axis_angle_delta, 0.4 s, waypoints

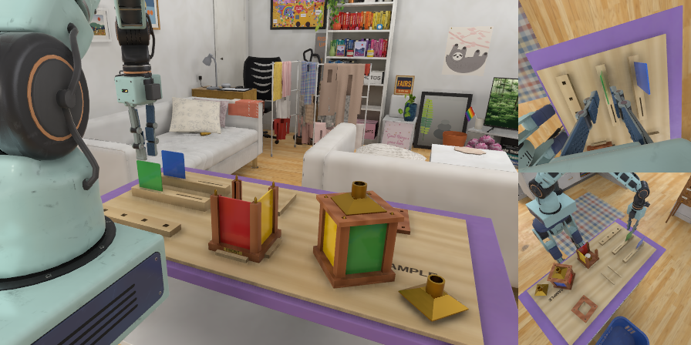R 520 297 142, 0 -1 -100, 100 1 0, 28. Base. Camera -166 -337 406, 85 40 -34, 42 -91 0

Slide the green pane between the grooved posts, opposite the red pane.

position: 0.1 0.0 -3.9; rotation: 0.97 0.21 -0.07 0.7
